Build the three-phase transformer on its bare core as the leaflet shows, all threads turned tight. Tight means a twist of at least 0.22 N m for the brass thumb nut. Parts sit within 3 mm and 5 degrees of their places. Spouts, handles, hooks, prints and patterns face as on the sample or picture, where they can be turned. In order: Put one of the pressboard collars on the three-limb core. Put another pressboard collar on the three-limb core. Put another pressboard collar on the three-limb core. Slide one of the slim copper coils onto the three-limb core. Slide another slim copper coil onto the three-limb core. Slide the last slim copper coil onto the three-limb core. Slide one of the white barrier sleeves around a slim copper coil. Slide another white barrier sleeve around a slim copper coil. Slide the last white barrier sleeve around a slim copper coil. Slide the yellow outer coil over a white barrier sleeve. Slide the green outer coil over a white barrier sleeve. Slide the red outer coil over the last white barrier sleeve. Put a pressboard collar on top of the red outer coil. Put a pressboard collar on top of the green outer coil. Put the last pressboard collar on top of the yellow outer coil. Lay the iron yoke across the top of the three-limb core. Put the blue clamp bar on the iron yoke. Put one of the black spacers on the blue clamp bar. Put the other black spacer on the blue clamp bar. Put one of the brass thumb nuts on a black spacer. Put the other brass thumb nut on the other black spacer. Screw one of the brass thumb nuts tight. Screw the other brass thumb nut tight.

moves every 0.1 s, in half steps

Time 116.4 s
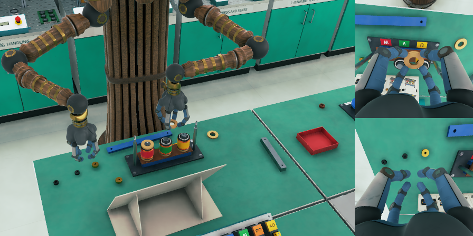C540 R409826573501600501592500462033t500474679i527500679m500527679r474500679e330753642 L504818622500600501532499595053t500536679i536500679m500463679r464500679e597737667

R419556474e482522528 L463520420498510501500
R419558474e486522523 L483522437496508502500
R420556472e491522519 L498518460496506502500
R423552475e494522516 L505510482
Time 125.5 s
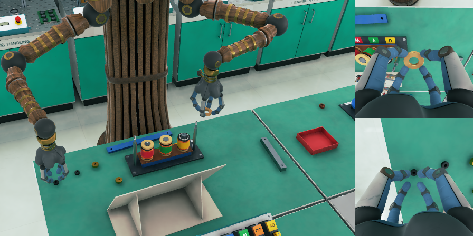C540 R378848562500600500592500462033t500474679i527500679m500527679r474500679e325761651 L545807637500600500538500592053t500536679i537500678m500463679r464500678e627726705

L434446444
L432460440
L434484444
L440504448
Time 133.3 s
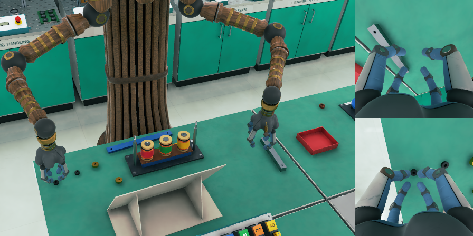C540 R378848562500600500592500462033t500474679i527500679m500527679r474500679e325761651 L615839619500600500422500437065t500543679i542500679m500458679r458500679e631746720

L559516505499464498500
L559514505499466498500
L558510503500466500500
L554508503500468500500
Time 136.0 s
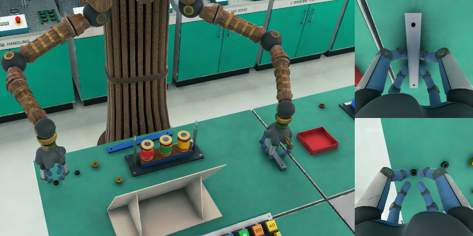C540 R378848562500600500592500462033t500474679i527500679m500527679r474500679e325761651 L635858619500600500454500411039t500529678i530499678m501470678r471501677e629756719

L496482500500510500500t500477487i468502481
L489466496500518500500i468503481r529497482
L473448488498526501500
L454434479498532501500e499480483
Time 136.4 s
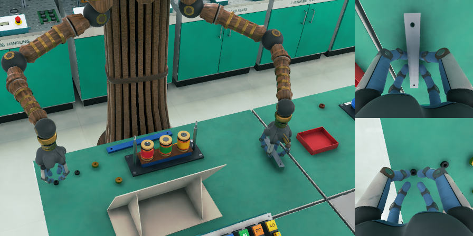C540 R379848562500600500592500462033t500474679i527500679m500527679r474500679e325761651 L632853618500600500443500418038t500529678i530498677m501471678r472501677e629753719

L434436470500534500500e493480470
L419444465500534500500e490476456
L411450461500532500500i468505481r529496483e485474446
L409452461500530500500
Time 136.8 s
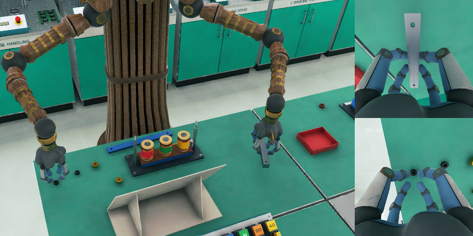C540 R378848562500600500592500462033t500474679i527500679m500527679r474500679e325761651 L616842610500600500424500435038t500529678i530499678m501471678r472501677e628748712

L406456465500528500500
L404458466500526500500
L402460466500524500500
L403462468500524500500
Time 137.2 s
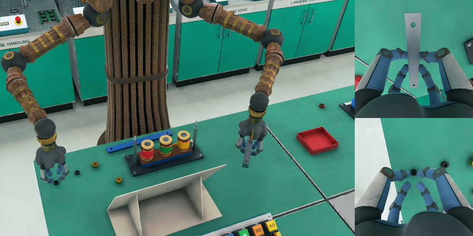C540 R378848562500600500592500462033t500474679i527500679m500527679r474500679e325761651 L595835602500600500413500452038t500529678i530499678m502471678r472501677e624743701

L402462471498524501500
L402464471498524501500i468506481m497534479r529495483
L401466474501522502500
L400468476501522502500e459500442
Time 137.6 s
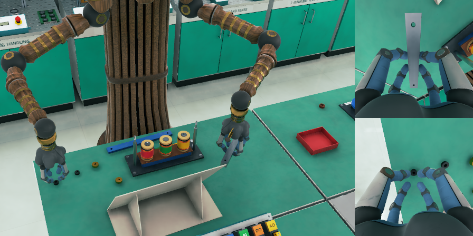C540 R378848562500600500592500462033t500474679i527500679m500527679r474500679e325761651 L573829595500600500405500468038t500529678i530499678m502471678r472501677e617740689

L399470479500524500500e458498444
L398470481500524500500
L398470486498524501500
L397472490498524501500
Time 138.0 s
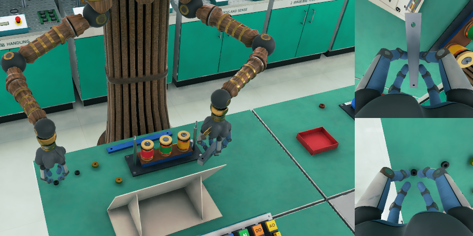C540 R378848562500600500592500462033t500474679i527500679m500527679r474500679e325761651 L551824590500600500401500486039t500529678i530499678m502471678r472501677e608739678

L396474497500524500500
L396474502500526500500
L396478511499528503500
L397480519499528503500i468507481m496534479r529494483
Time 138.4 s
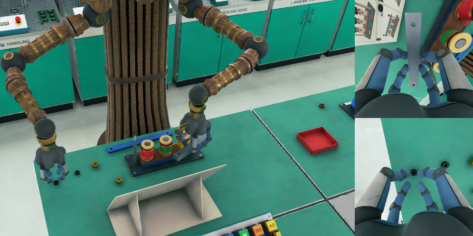C540 R378849562500600500592500462033t500474679i527500679m500527679r474500679e325761651 L528820590500600500400500506038t500529678i530499678m502471678r472501677e598736668

L400482531500530500500
L406484544500530500500
L417490556499528503500e471508480
L434494559499526503500e482514488
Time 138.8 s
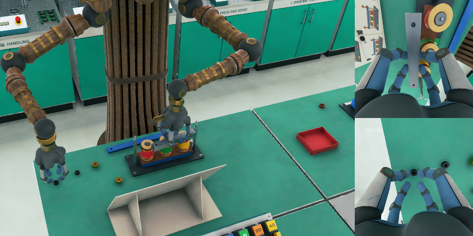C540 R378849562500600500592500462033t500474679i527500679m500527679r474500679e325761651 L507819599500600500404500527039t500529678i530499678m502471678r472501677e590736662

L455496552500520500500e488508492
L474494540500514500500t501477487i468508481e488504492
L488494523e494504496
L500494509501502502500e494502496
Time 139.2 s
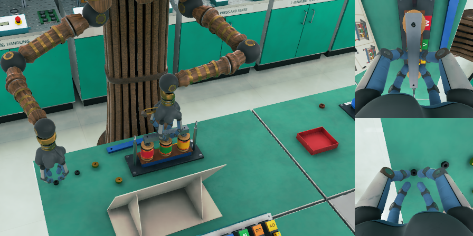C540 R378848562500600500592500462033t500474679i527500679m500527679r474500679e325761651 L500819607500600499408501538039t500529678i530499678m502471678r472501677e589737661

L503492503e494500496
Le494498496
Lt501477487i468509481r528493483
hold
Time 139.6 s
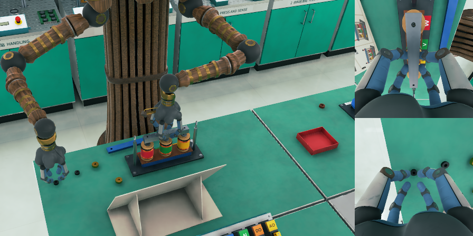C540 R378848562500600500592500462033t500474679i527500679m500527679r474500679e325760651 L500819607500600500408500538039t500529678i530499678m502471678r472501677e589737661

L502492505
hold
hold
hold
L502498504
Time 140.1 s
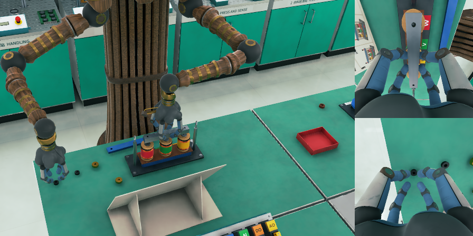C540 R378848562500600500592500462033t500474679i527500679m500527679r474500679e325760651 L500819607500600500408500538039t500529678i530500678m502471678r472501677e589737661

L502504504
L502508504t501477487i468510481m494534479r528493484
L502508504
L502506504
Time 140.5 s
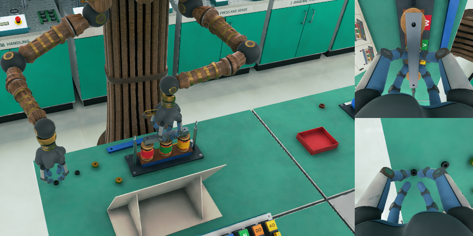C540 R378848562500600500592500462033t500474679i527500679m500527679r474500679e325760651 L500822607500600500408500538039t500529678i530500678m502471678r472501677e589739661

L502506504
hold
Lt501476486r528492483
Lt501476486
Lt501476486i468510480
L502492504t501477487r528492484
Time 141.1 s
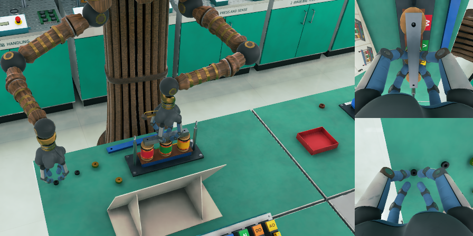C540 R378849562500600500592500462033t500474679i527500679m500527679r474500679e325761651 L500824607500600500408500538039t500529678i530500678m502471678r472501677e589739661

Lt501477487
Lt501476487
Lt501476486i468511480
Lt501476487
Lt501476487
Lt501476486m493534479
Lt501476486r528491484
Lt501477487i468508481m496533480r527494484
L502498504t501489495i484504493m497517492r513496494
L502500504t500501500i500500501m500501500r500500501
Li501500500m500499500r499500500
Lt500501500i501501500m499499500r498500500
L501502502t500501499i501501499m499499499r498499499
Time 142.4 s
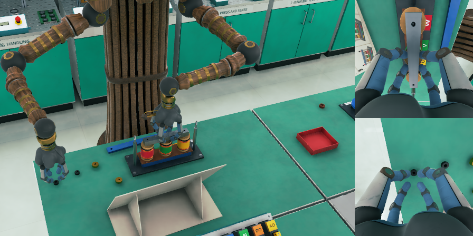C540 R378848562500600500592500462033t500474679i527500679m500527679r474500679e325761651 L500824607500600500408500538043t500531679i533499679m503468679r470502678e589739661

Lt500503499i502501499m499497499r497499499
Lt500511500i510501500m498489500r489499501
Lt500515500i515501500m497484500r484498501
Lt500510501i511501501m498489501r489499502
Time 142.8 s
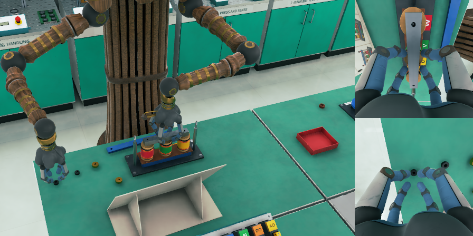C540 R378849562500600500592500462033t500474679i527500679m500527679r474500679e325761651 L500824607500600500408500538057t500539678i538500678m501462678r463501678e589740661

Lt500503501i504500501m499496501
L502486504
L502468504t500499500m500501500
L497458503i499500500
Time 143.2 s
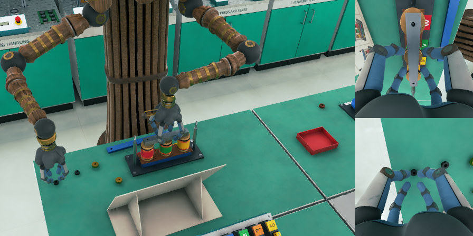C540 R378848562500600500592500462033t500474679i527500679m500527679r474500679e325761651 L500821607500600500408500538070t500545679i545500679m500455679r455500679e589738661

L490462507500498500500
L470470515t500501500i501500500m500499500
L445472524500498500500i501500500
L423484534500496500500
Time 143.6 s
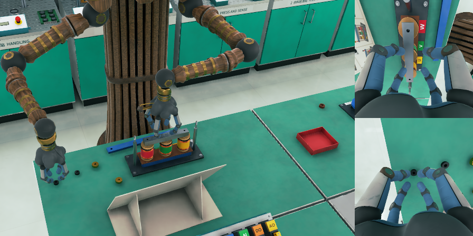C540 R378848562500600500592500462033t500474679i527500679m500527679r474500679e325761651 L495815609500600500407500537070t500545679i545500679m500455679r455500679e586734658

L407500543
L404520544500498500500
L407538541500498500500
L416554537500498500500
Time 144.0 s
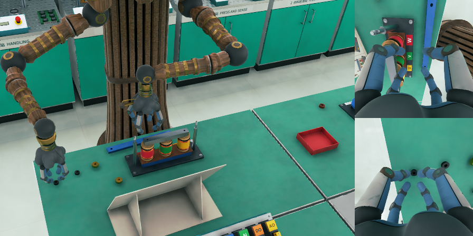C540 R378848562500600500592500462033t500474679i527500679m500527679r474500679e325761651 L475817617500600500406500535071t500545679i546500679m500454679r455500679e571736651

L424566536e434554479
L435576531501498502500e443556486
L444578527e448554490
L459568520
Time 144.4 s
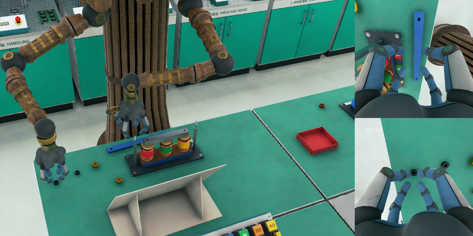C540 R378848562500600500592500462033t500474679i527500679m500527679r474500679e325761651 L459832624501600501406500534071t500545679i546500679m500454679r455500679e558747647

L472550517498500501500
L487528510
hold
L503500501
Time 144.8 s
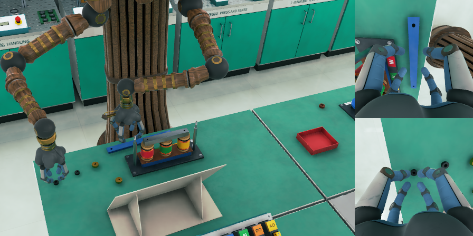C540 R378848562500600500592500462033t500474679i527500679m500527679r474500679e325761651 L454842627501600500406501534071t500545679i546500679m500454679r455500679e554751647

L503498501
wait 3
L501498502
hold
hold
L520510511
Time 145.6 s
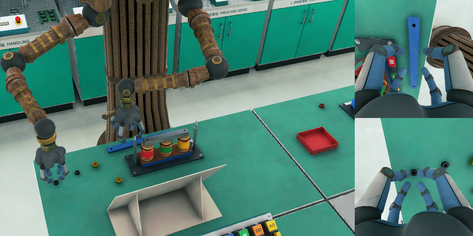C540 R378848562500600500592500462033t500474679i527500679m500527679r474500679e325761651 L454842626500600500406500534071t500545679i546500679m500454679r455500679e554751647

L542524521
L556534528
L559536529
L548542525
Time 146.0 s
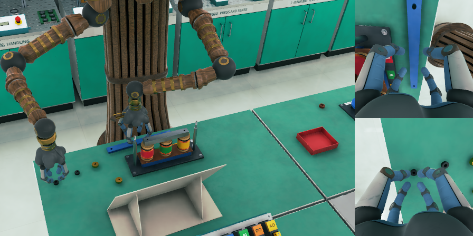C540 R378848562500600500592500462033t500474679i527500679m500527679r474500679e325761651 L463848631500600500406500534071t500545679i546500679m500454679r455500679e564754650

L530544518
L513540510
L506532504t500497500i497500500m500503500r503500500
L501518502t500492500i491500500m500509500r509500500
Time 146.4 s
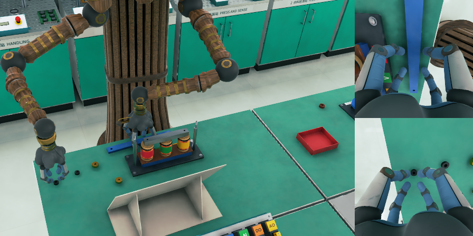C540 R378848562500600500592500462033t500474679i527500679m500527679r474500679e325761651 L468857633500600500406500534071t500545679i546500679m500454679r455500679e567759653

L501506502t500488500i488500500m500512500r513500500
Lt500488500i488500500m500512500r513500500
Lt500488500i488500500m500513500r513500500
Lt500497498i495500497m500506497r505500497
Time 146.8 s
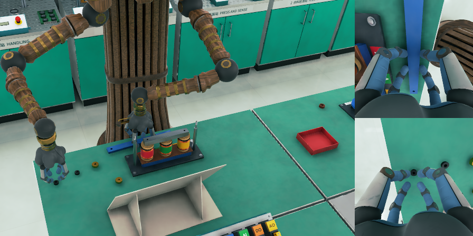C540 R378848562500600500592500462033t500474679i527500679m500527679r474500679e325761651 L468858633501600500406500534050t500534680i535500680m500464680r466500680e566759653

Lt500491494i485500492m500516492r515500492
Lt500484490i476501486m500525486r524500486
Lt500482491i475501487m500526487r525499487
L501496502m499524488
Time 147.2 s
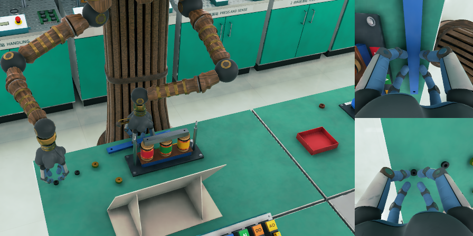C540 R378849562500600500592500462033t500474679i527500679m500527679r474500679e325761651 L468858633500600500406500534046t500533678i533499678m501467678r468501678e566759653

L503480501t500484492
L504456500r523497488e508482499
L511428495i476503488e517468499
L517408488500502500500
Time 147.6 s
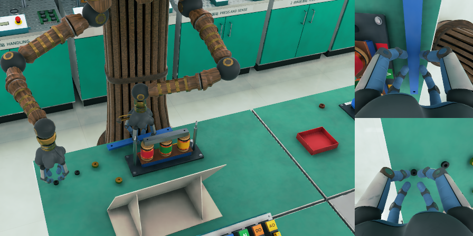C540 R378848562500600500592500462033t500474679i527500679m500527679r474500679e325760651 L469850633500600500406500534046t500532678i533499678m501467678r468501678e569755653

L525400482500504500500
L532400477
L538402472
L543404468500502500500
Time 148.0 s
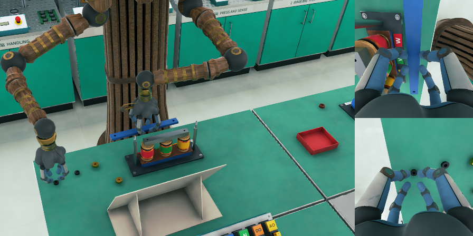C540 R378848562500600500592500462033t500474679i527500679m500527679r474500679e325760651 L476829627500600500406500535046t500532678i533499678m501467678r468501678e576742653

L546408465
L550414460e531462515
L555422456500502500500e529468516
L561434454i476504488m497524488r523496488e529464516
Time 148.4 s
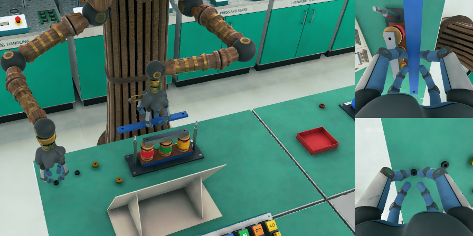C540 R378848562500600500592500462033t500474679i527500679m500527679r474500679e325760651 L486810618500600500407500537046t500532678i533499678m501467678r468501678e584732657

L561454454500502500500
L555472456
L546492465499502498500
L533504477
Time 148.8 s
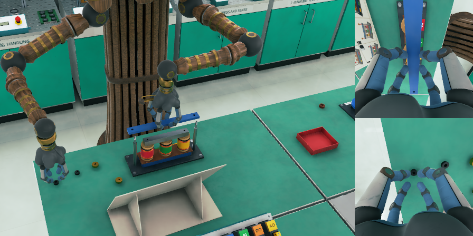C540 R378848562500600500592500462033t500474679i527500679m500527679r474500679e325761651 L498804609499600500408499538046t500532678i533499678m501467678r468501678e589728660

L518504490
L506500499
hold
Li476505488r523495489
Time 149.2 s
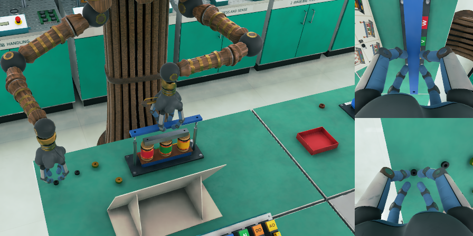C540 R378848562500600500592500462033t500474679i527500679m500527679r474500679e325761651 L500805607500600500408500538046t500532678i533499678m501467678r468501678e590728661

L502498504
L502506504
L502514504500502500500
L501518502
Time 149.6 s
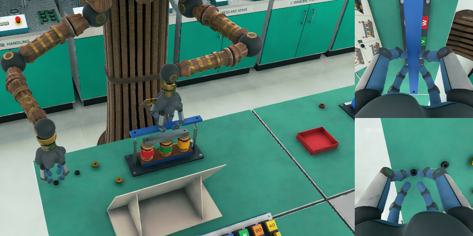C540 R378848562500600500592500462033t500474679i527500679m500527679r474500679e325761651 L500807607500600500408500539046t500532678i533499678m501467678r468501678e590729661

L501516502
hold
hold
L502496504i476506489m496524488r523494489
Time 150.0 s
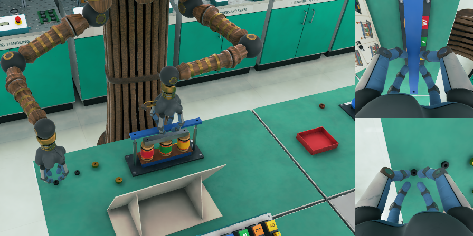C540 R378848562500600500592500462033t500474679i527500679m500527679r474500679e325761651 L500810607500600500408500539046t500532678i533499678m501467678r468501678e590730661

hold
L502500504
L501516502
L501532502
L502538504
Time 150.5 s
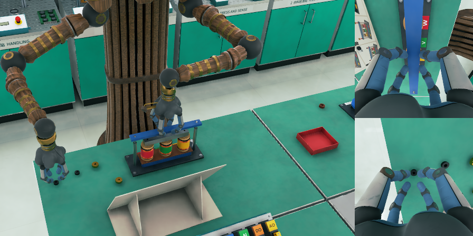C540 R378848562500600500592500462033t500474679i527500679m500527679r474500679e325761651 L500814607500600500408500539046t500532678i534499678m501467678r468501678e589732661

L502534504t500488495i481504492m496519492r518496492
L502520504t500496499i493502498m499506498r506498498
L502506504t500501500i501500500m500499500r499500500
Lm500499500
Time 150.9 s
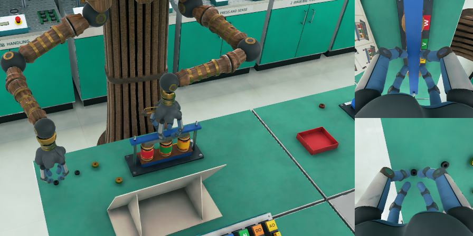C540 R378848562500600500592500462033t500474679i527500679m500527679r474500679e325761651 L500818607500600500408500539049t500534678i535499679m501465679r467501678e589735661

Lt500501499i501500499m500499499r499499499
Lt500502500i502501500m499498500r498499500
Lt500506500i506501500m499494500r493499500
Lt500514500i513501500m499487500r485499500
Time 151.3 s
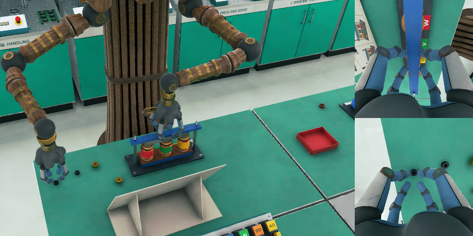C540 R378848562500600500592500462033t500474679i527500679m500527679r474500679e325761651 L500819607500600500408500539055t500537678i538499678m501463678r464501678e589735661

Lt500511500i511501500m499489500r487499500
Lt500506501i506500501m499494501r493500501
R501498502 Lr498500501
R501516502
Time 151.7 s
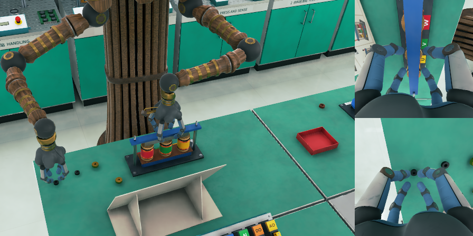C540 R378849562500600500592500462033t500474679i527500679m500527679r474500679e325761651 L500819607500600500408500539075t500548679i548500679m500453679r452500679e589735661

R501540502
R502548504
R501540502t500502500i498500500m500498500r502500500
R501522502t500505500i494500500m500494500r505500500
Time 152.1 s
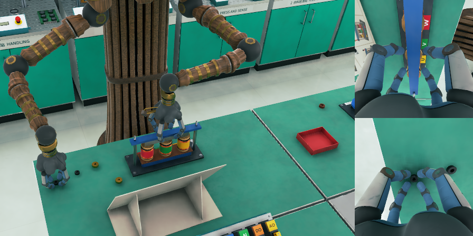C540 R378858562500600500592500462031t500475679i526500679m500525679r475499679e327766651 L500819607500600500408500539075t500548679i548500679m500453679r452500679e589735661

R502506504t500505500r506500500
Rt500505500i494500500m500494500r505501500
Rt500501499i498500499m500499499r501501499
Rt500503499i495500498m500495498r505500498
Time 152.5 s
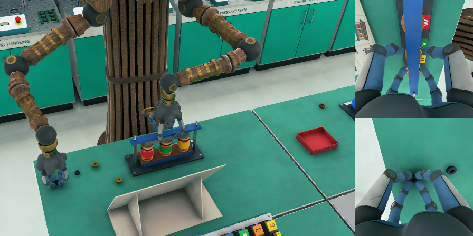C540 R378858562500600500592500462020t500480679i520500679m500520679r480500679e327766651 L500819607500600500408500539075t500548679i548500679m500453679r452500679e589735661

R501504502t500503499m500495498
hold
R503486503i496500498 L501482502
R506464504e497480493 L503464501500502500500
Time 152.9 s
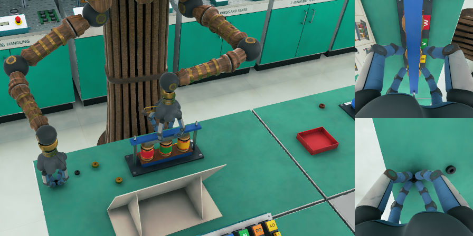C540 R378857562500600500592500462018t500481679i519500678m500519678r481500678e327766651 L500816607500600500408500539075t500548679i548500679m500453679r452500679e589734661

R520434511e492466492 L510448507500514500500
R541416519r504501498e495464489 L518442516500526500500
R560412526e503466481 L533444525500532500500
R572418530e509470476 L545454533500534500500
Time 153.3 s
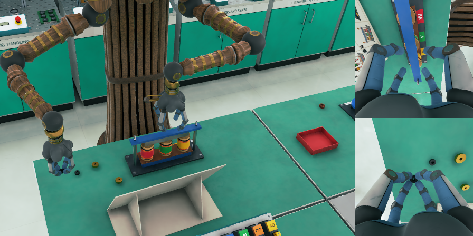C540 R388839566500600499592500462018t500481679i519500678m500519678r481500678e325758650 L505805610500600500418500557075t500548679i548500679m500453679r452500679e593728664

R581426530e516474471 L563464538500534500500
R584430531e520478467 L573476547500534500500
R587436534e524480465 L581486554502534499500
R590440537e531482460 L587494558502534499500e565506570
